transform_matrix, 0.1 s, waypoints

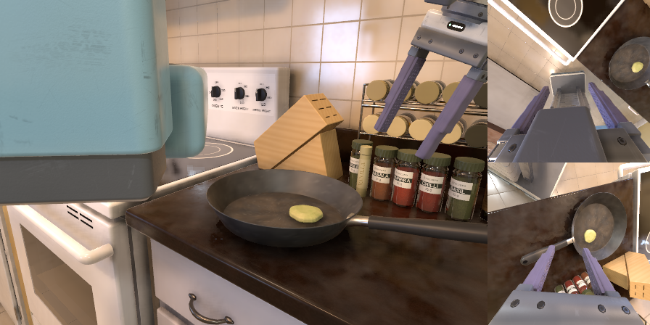R 403 -514 1099, 25 24 -94, 87 37 33, 56. L 608 -47 1252, 0 0 -100, 0 -100 0, 80. Camera 32 -274 1176, 96 -9 -28, -10 -100 0
right matrix: -0.422 0.871 0.250 0.403 0.899 0.366 0.241 -0.514 0.118 0.327 -0.938 1.099; gripper: 0.056
left matrix: 1.000 0.000 0.000 0.608 0.000 -1.000 -0.001 -0.047 0.000 0.001 -1.000 1.252; gripper: 0.080

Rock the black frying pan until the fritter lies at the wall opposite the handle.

right matrix: 0.062 0.929 0.365 0.415 0.920 -0.195 0.340 -0.529 0.387 0.315 -0.866 1.061
left matrix: 1.000 0.000 0.000 0.607 0.000 -1.000 0.000 -0.047 0.000 0.000 -1.000 1.252
